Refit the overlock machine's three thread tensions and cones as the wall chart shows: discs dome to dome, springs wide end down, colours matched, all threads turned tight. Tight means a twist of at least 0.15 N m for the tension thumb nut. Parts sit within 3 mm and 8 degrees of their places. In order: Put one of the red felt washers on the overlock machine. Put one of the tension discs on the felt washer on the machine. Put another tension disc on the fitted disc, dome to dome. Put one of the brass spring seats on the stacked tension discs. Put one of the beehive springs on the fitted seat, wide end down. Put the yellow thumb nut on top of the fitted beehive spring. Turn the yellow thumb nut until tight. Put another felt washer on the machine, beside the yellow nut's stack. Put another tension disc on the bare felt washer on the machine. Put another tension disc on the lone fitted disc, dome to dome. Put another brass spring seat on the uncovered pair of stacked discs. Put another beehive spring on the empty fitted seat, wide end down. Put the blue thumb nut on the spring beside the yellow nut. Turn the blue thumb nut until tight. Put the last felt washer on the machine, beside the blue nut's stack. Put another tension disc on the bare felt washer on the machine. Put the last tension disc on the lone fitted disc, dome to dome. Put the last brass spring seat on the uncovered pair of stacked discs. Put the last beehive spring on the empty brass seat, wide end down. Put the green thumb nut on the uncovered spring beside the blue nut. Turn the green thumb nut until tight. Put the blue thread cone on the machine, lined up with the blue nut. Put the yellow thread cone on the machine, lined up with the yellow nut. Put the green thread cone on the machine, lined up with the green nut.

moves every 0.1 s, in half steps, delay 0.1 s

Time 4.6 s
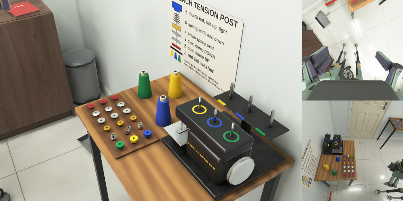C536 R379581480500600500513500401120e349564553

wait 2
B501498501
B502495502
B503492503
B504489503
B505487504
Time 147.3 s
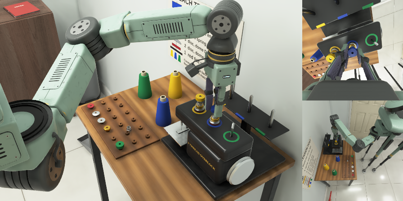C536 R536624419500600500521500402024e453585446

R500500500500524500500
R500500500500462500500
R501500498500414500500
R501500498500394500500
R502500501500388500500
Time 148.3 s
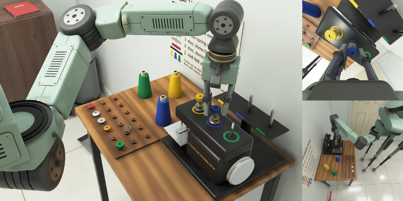C536 R537624419500600501598500479032e451576443

R502500501498390499500e496494499
R502500501500386500500e500500500
R499500502500388500500e498500499
R499500502500388500500e499504502
R499500502500388500500e497500501
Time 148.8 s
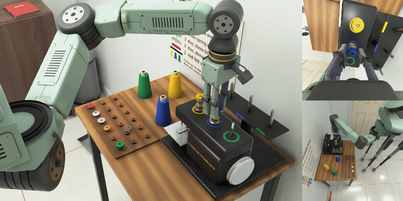C536 R537624420500600500568500573032e450575442

R500500500500388500500e501506503
R500500500500388500500
R500500500500388500500e497502501
R498498499500390500500e497500501
R498500499500388500500e499508504
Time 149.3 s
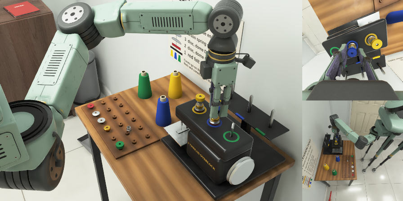C536 R537624420500600500472500596032e450575442

R498500499500388500500e498498499
R498500499500390500500e499506502
R498500499500388500500e498498499
R500500500500386500500e500498500
R500500500500388500500e498496499
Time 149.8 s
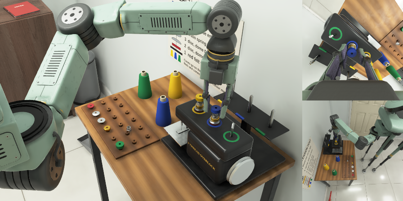C536 R536624420500600500403500525032e450575443

R500500500500388500500e502504501
R498500499500386500500e500502500
R501500498500388500500
R501500498500394500486
R500500500500432500500
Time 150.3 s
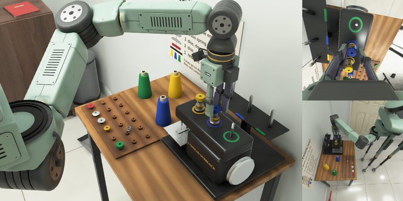C536 R536624419500600500430500429032e449574442

R500500500498470499500
R498500499498492499500
R496500499500498500500
hold
hold
hold
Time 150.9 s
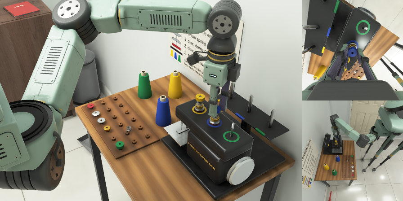C536 R537624420501600500448500414023e448570440

hold
R496500499499548502500
R498500499499594502500
R498500499500612500500e511544518
R498500499500614500500
R498500499500612500500
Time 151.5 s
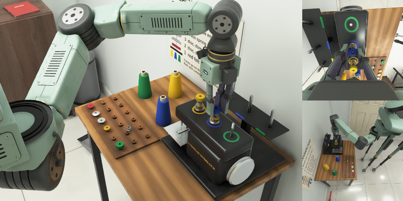C536 R537624420500600500407500462024e450576443

R498500499500614500500
R498500499500618500500
R498500499500616500500e504520506
R497500501500614500500e501508503
R497500501500614500500e502504501
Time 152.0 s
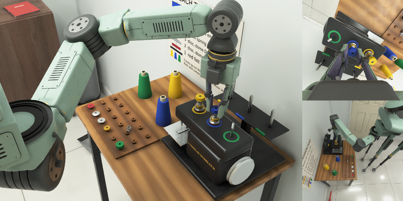C536 R537624420501600500420501561024e452583445

R498500499502614501500e501496498
R498500499502614501500
R498500499502616501500e502502501
R498500499499612502500e501494498
R498500499499614502500e500498500
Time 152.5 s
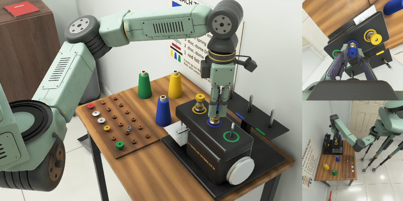C536 R537624420501600500501500600024e452584445

R498500499502616501500e498496499
R498500499502614501500
R498500499500616500500e500500500
R498500499500616500500e498496499
R498500499500612500500
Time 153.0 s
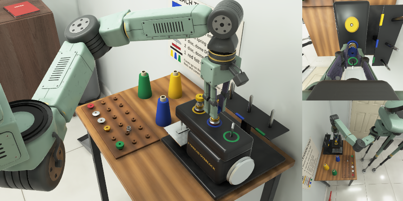C536 R537624419501600500592500540023e453584445

R498500499502612501500e503500499
R498500499502612501500e501496498
R498500499500612500500e499494497
R498500499499614502500e498496499
R498500499500612500500
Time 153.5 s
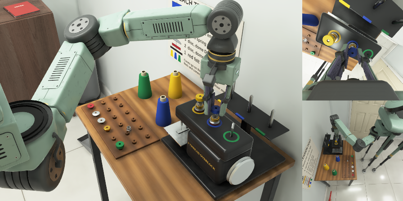C536 R537624419500600500581500442023e452584445

R498500499500614500500e500500500
R498500499502614501500
R496500499502604501510e503512503
R498500499500570500508
R498500499500524500500
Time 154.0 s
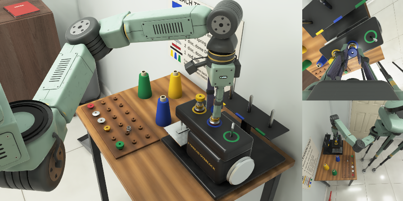C536 R536624419500600500496500400025e453585446

R500500500500462500500
R501500498499414502500
R501500498499390502500
R502500501500386500500
R501500503500388500500e489462488
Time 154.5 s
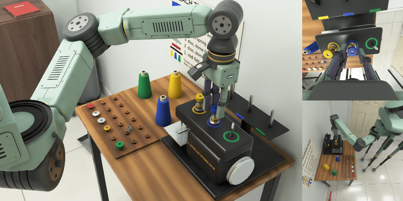C536 R536624419500600500551500414032e452582445

R500498500500390500500
R502498501500388500500e494478492
R502500501500388500500e499494497
R502502501500388500500e499494497
R500500500500388500500e497500501
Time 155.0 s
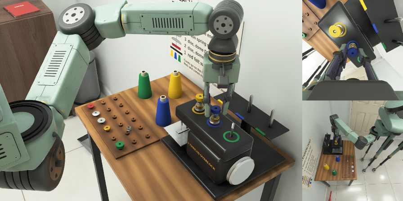C536 R537624419500600500600500499032e450575442

R500498500501386498500e497500501
R499500502500388500500e499506502
R499500502500390500500e500502500
R500500500500390500500e499504502
R500500500500388500500
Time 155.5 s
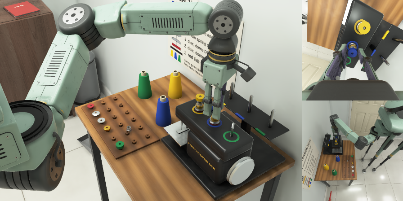C536 R537624420500600500560500580032e450575442

R499500502500388500500e499502502
R499500502500388500500
R498502499500388500500e499508504
R498500499500388500500e500502500
R500500500500390500500e500502500
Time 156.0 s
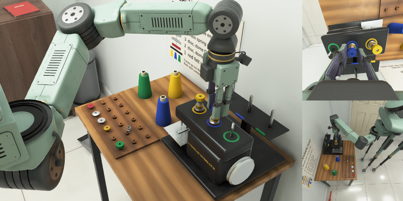C536 R537624420500600500460500592032e450575443

R499498502500390500500e498498499
R498500499500388500500e497502501
R498500499500386500500e500500500
R499500497500386500500e499504502
R501500498500390500500e500500500
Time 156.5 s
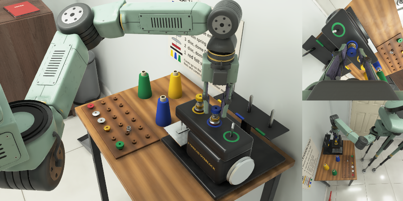C536 R536624420500600500400500502032e450575443

R500500500500388500500
R500500500500388500500e495476490
R498500499500396500486e498496499
R500500500500430500500
R500500500500466500500
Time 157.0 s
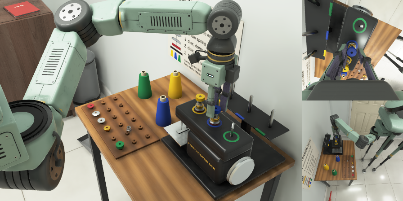C536 R536624419500600500442500418032e449573442

hold
R500500500
hold
hold
hold
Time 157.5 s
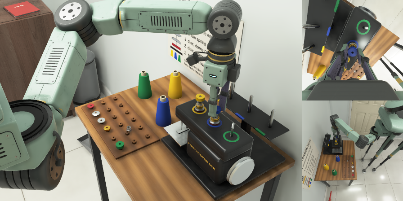C536 R536624420500600500449500414024e449572441

hold
R499500497500546500500e503524509
R499500497500594500500
R499500497500614500500
R499500497499614502500
R499500497499616502500
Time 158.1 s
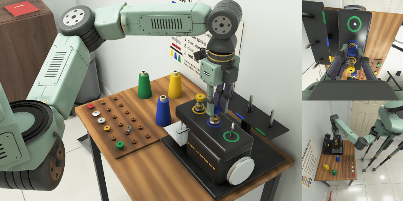C536 R536624420500600501413501451024e450578444

R499500497499614502500
R497500497497616501500e503514505
R497500497499614502500
R496500499499616502500e503512503
R496500499499616502500e498498499
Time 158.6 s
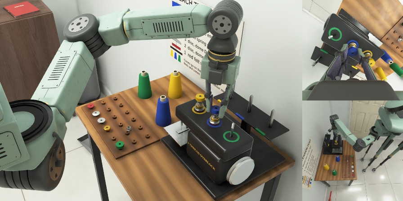C536 R537624420501600500414500551024e452584445

R496500499499616502500
R496500499499614502500e499494497
R496500499499614502500
R496500499502612501500e499504502
R496500501502614501500e498494499
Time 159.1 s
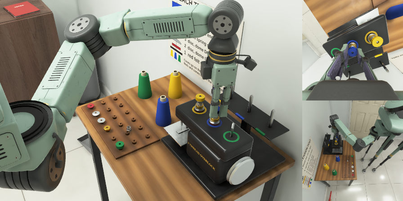C536 R537624420500600500501500600024e453584445

R496500501502614501500
R497500501501614503500e500500500
R497500501501616503500e501494498
R497500501502614501500e498498499
R497500501500616500500e496494499
